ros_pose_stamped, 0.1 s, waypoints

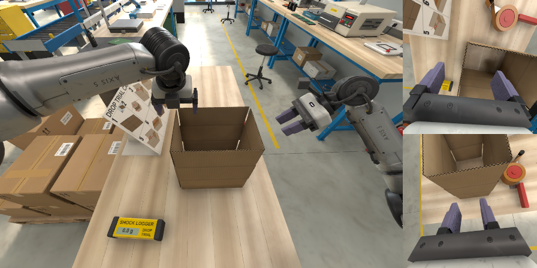R 497 -341 283, 12 70 -71, 98 -18 0, 40. L 592 -18 334, 24 -4 -97, -17 -99 0, 94. Base. Head -12 50. Camera 235 -16 624, 63 -13 -77, -21 -98 0
right_pose: {position: {x: 0.4967, y: -0.3410, z: 0.2831}, orientation: {x: -0.708, y: -0.593, z: -0.293, w: 0.246}}
right_gripper: {position: 0.0400}
left_pose: {position: {x: 0.5915, y: -0.0176, z: 0.3336}, orientation: {x: 0.989, y: -0.085, z: 0.120, w: 0.009}}
left_gripper: {position: 0.0940}
base: {forward: 0.0000, left: 0.0000, turn_left: 0.000}
head: {pan: -0.210, tilt: 0.873}

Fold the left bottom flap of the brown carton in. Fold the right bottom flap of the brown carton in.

right_pose: {position: {x: 0.4977, y: -0.3415, z: 0.2833}, orientation: {x: -0.711, y: -0.590, z: -0.291, w: 0.250}}
left_pose: {position: {x: 0.5918, y: -0.0181, z: 0.3319}, orientation: {x: 0.989, y: -0.083, z: 0.121, w: 0.012}}
head: {pan: -0.212, tilt: 0.872}
